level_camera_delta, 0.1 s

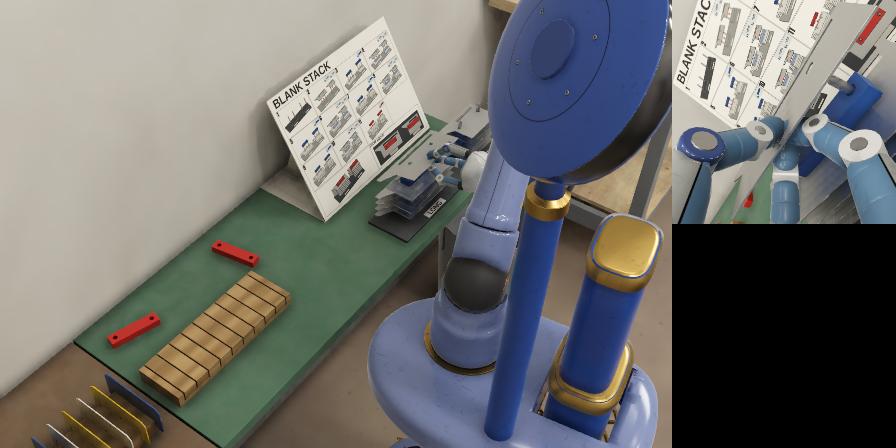R 197 1235 1464, -79 15 59, 12 99 -10, 0, tips 0 -7 146, 5 4 145, -5 4 146. Base. Camera 1379, -1 70 72, 100 1 0

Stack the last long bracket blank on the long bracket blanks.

R497511501498499503536t500526481i470481470m531481469 B500500500
